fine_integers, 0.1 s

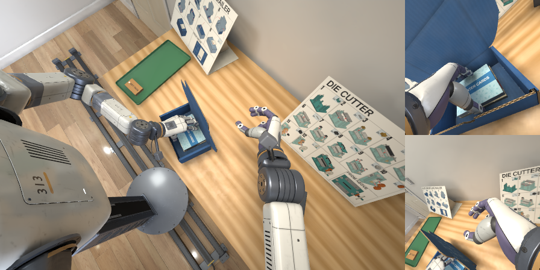R 552 -139 303, -4 82 -57, 100 0 -7, 41, tips 15 19 124, 24 75 125, 7 75 125, -10 40 66, -21 39 60. L 410 37 44, 20 -5 -98, -95 22 -20, 94, tips 15 8 124, 21 -98 127, 4 -105 125, -13 -103 121, -27 -100 105. Base. Camera 345 -238 798, 15 28 -95, 77 -64 -7
55166,-13911,30338,-16479,-15956,-7947,4070,1495,1895,12444,2413,7466,12545,658,7464,12528,-984,4030,6580,-2144,3929,5965,40985,3704,4361,-18720,23495,-2411,9443,1511,820,12398,2068,-9782,12662,408,-10464,12524,-1287,-10323,12104,-2721,-9972,10474,0,0,0

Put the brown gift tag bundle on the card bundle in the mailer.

55154,-13905,30346,-16477,-15957,-7950,4065,1507,1870,12445,2410,7474,12544,576,7428,12464,-985,4028,6585,-2117,3933,5976,40982,3694,4377,-18719,23495,-2413,9487,1503,795,12348,2071,-10237,12517,408,-10203,12484,-1292,-10301,12109,-2759,-10121,10391,9,0,3
